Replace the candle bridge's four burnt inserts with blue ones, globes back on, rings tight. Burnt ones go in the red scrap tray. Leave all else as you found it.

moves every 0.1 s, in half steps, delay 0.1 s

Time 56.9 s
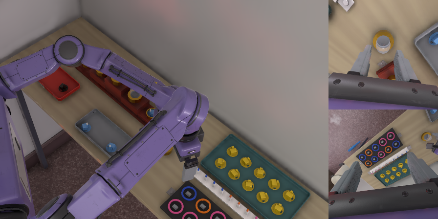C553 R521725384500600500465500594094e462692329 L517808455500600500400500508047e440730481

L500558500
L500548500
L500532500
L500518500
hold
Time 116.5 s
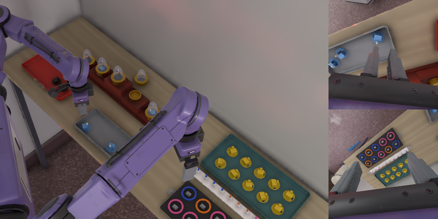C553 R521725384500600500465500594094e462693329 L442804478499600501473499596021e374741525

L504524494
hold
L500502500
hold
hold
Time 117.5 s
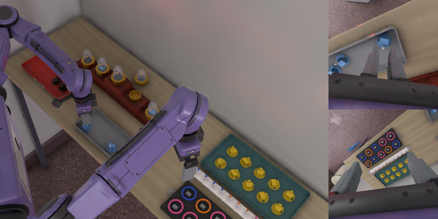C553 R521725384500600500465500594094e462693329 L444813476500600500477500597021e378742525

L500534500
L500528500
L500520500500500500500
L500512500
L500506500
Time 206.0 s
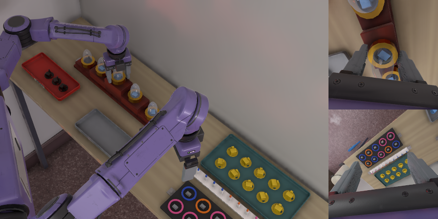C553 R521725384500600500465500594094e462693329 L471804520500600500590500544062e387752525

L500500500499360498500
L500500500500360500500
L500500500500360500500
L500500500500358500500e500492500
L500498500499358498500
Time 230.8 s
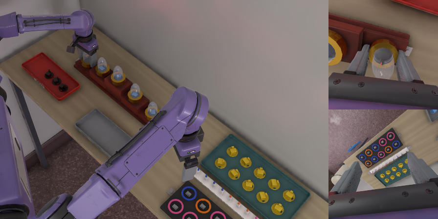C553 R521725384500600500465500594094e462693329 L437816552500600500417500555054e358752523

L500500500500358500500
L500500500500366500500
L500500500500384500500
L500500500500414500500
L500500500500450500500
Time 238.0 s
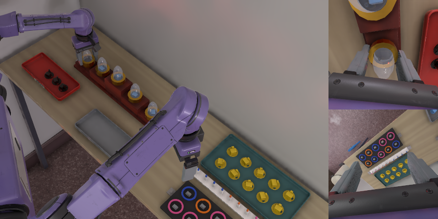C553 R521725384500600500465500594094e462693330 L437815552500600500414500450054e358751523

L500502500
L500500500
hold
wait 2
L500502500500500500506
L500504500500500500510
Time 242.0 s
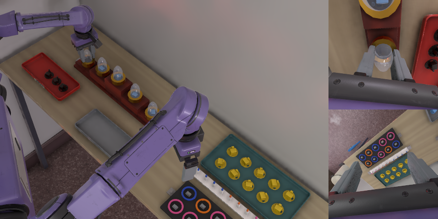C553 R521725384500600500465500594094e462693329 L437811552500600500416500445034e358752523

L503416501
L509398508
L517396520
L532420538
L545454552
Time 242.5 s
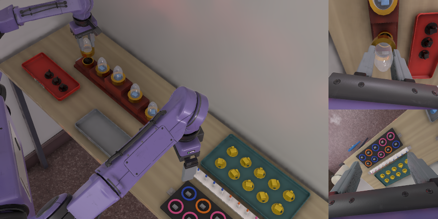C553 R521725384500600500465500594094e462693329 L438794553501600500416500445034e360749524

L557504567
L564546576
L561584574
L554604566
L540616550e576528500
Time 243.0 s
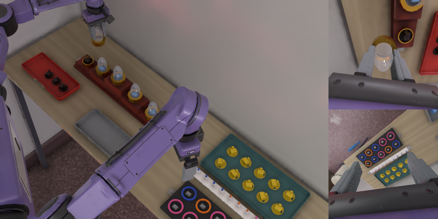C553 R521725384500600500465500594094e462693329 L449794566500600499416499445034e377740525

L527614535
L513602521
L505584509
L501560504
L498540501
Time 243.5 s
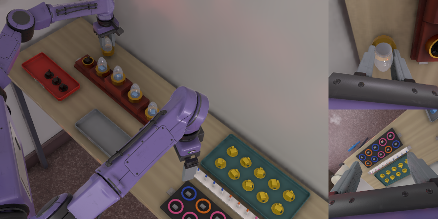C553 R521725385500600500465500594094e462693329 L455816574500600500416500445034e390745524

L498520501
hold
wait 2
L500500500
hold
hold
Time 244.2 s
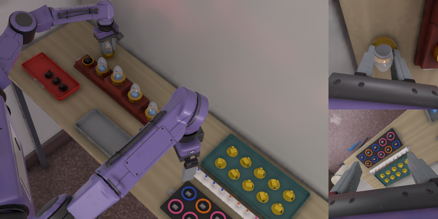C553 R521725384500600500465500594094e462693329 L455821574500600500416500445034e390747524

hold
L500500500500500500511
hold
hold
L500484500
L499464498
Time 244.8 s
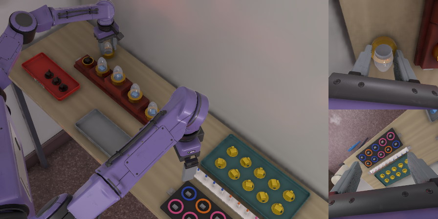C553 R521725384500600500465500594094e462693329 L455821574500600500416500445045e390747524

L497434497500498500500
L493408492500494500500
L486388484500488500500
L478380474500486500492
L465386459500484500500e434482503
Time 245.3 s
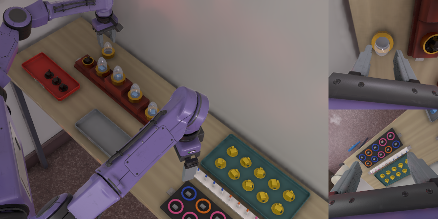C553 R521725385500600500465500594094e462693329 L454807573500600500418500443045e386742524

L454398444498484501492
L444430434499486503500
L440464429499486503500
L443512433499488503500
L450554439498486501500
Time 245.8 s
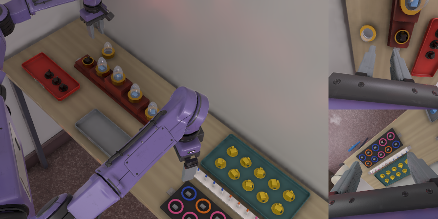C553 R521725384500600500465500594094e462693330 L445788562500600501425501434032e370741525

L461588452498486501500
L472604467498486501500
L485602480
L492590490500494500500
L497570497
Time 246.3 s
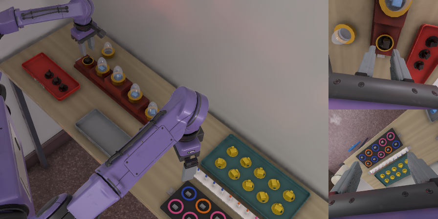C553 R521725385500600500465500594094e462693329 L437804552500600500431500427032e358750523

L497550499
L500530500
L500514500
hold
L500500500500500500492
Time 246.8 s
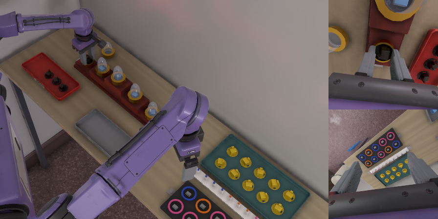C553 R521725384500600500465500594094e462693329 L437815552500600500432500427032e358752523

hold
hold
L500500500500500500492
hold
L499500498500500500492
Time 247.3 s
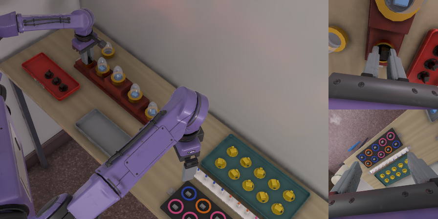C553 R521725384500600500465500594094e462693329 L437815552500600500432500427020e358752523

hold
L500500500500500500492
L500500500
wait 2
L500482500
L496464499500504500500
L482454498500514500500
L460458494500532500500
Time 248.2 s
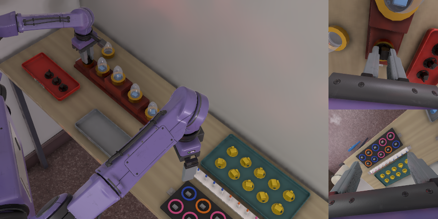C553 R521725385500600500465500594094e462693329 L437813552500600500432500427020e358752523

L430468492500562500500
L404480490499590503500
L385492490499612503500
L374500490499624503500
L372508488501628502500
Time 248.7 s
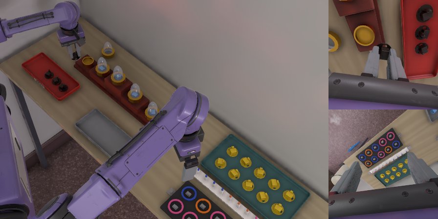C553 R521725384500600500465500594094e462693329 L422806550501600500406501466020e345762518

L373514486501626502500
L382520487501616504500
L395524489499602504500
L419530491499576504500e462536443
L443534494499548503500e471520457
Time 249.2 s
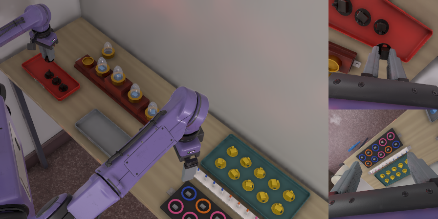C553 R521725384500600500465500594094e462693329 L397809548501600500414501550020e330779502

L467526496501524502500e478506474
hold
hold
hold
hold
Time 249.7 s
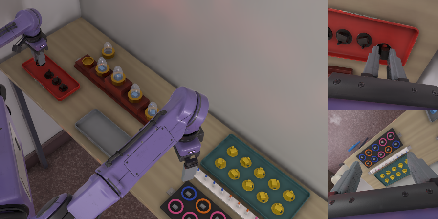C553 R521725384500600500465500594094e462693329 L389813547500600500427500568020e326781496

L501518502
L499534504e503510495
L499544504e499508492
L499542504e497506492
L501534502e499510492
L500528500500500500510
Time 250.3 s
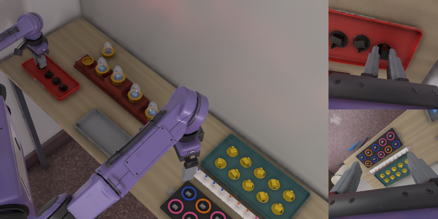C553 R521725385500600500465500594094e462693329 L389820548500600500427500568020e326783495

L500516500500500500509
hold
hold
hold
hold
L501480497
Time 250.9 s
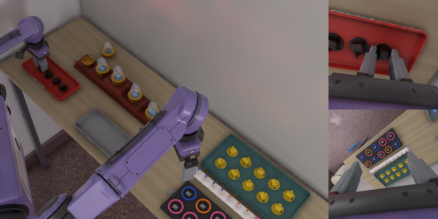C553 R521725384500600500465500594094e462693329 L389823548500600500427500568029e327784495

L501456497
L503422497500504500500
L506400494500510500500e494446527
L519386481500518500500e498440532
L533384466500524500500e503436535
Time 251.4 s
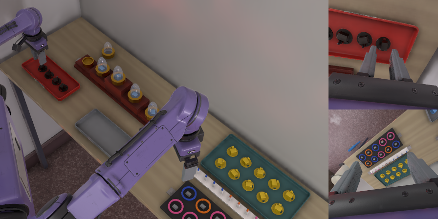C553 R521725384500600500465500594094e462693329 L390810547500600500429500570029e325778497

L553398444500530500500e508438535
L568416426498536501500e517442539
L583444413498538501500e529456541
L588468405498540501500
L593490401498540501500
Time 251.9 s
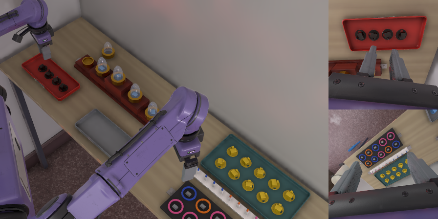C553 R521725384500600500465500594094e462693329 L402792534500600501447499585029e328766505

L594502398498540501491
L594510398499540498500
L594512398499540498500
L594514398499540498500
L594512398499542498500
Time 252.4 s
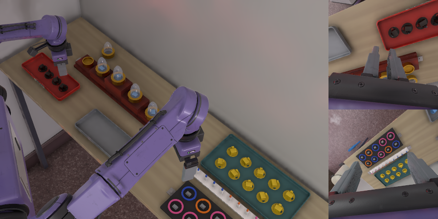C553 R521725384500600500465500594094e462693329 L422792513500600501474499597020e339759515

L596514398499542498500
L596514398499540498500
L596514398497540499500
L594512398497540499500
L594512398499540498500
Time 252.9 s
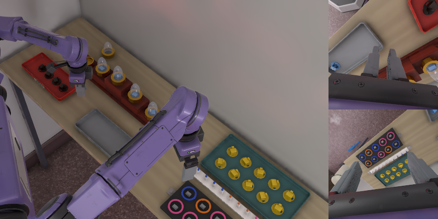C553 R521725384500600500465500594094e462693329 L442795491499600500503500600020e362747524

L594514398499540498500
L596514398499540498500
L596516398499540498500e643474468
L596520398499540498500e638486460
L593526401499538498500e631500451
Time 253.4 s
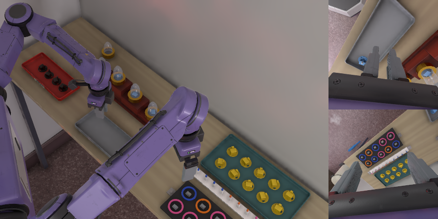C553 R521725384500600500465500594094e462693329 L461798470499600501532500595020e393736522

L587534407499532496500
L576542419499524496500
L558550440499516496500
L538552462499510498500
L520540483
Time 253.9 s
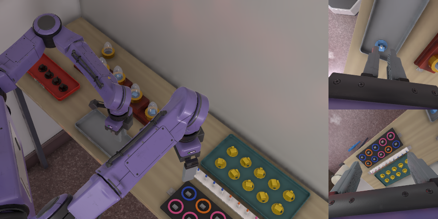C553 R522726384500600500465500594094e462692329 L477806452499600500550500587020e417737511

hold
hold
hold
hold
L503514501e501514502
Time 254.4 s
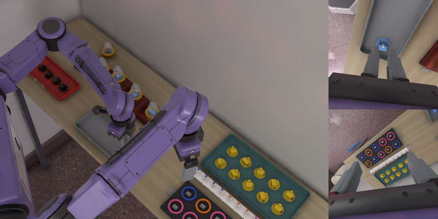C553 R521725384500600500465500594094e462693329 L479810451500600500551500586020e421739509

L503528501e503520501
L503538501e504526501
L500540500
L500538500
L500534500
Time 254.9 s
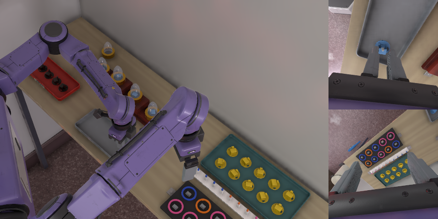C553 R521725384500600500465500594094e462693330 L479816451500600500551500586020e421743509

L500528500
L500522500
hold
hold
hold
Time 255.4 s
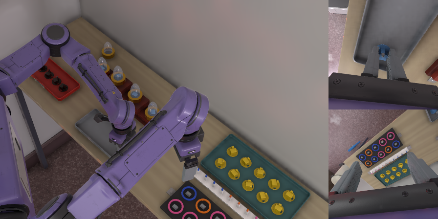C553 R521725384500600500465500594094e462693330 L479821451500600500551500586020e422746509

L500500500500500500492
hold
L500500500500500500495
hold
L500500500500500500497
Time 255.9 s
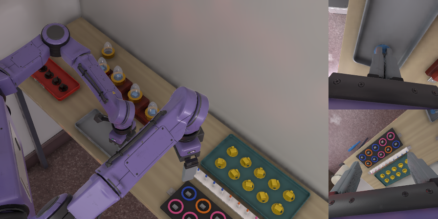C553 R521725384500600500465500594094e462693330 L479821451500600500551500586007e422746509

hold
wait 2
L500480500
L499458503e491482505
L492440515500494500500e479476513
L482434534500488500500
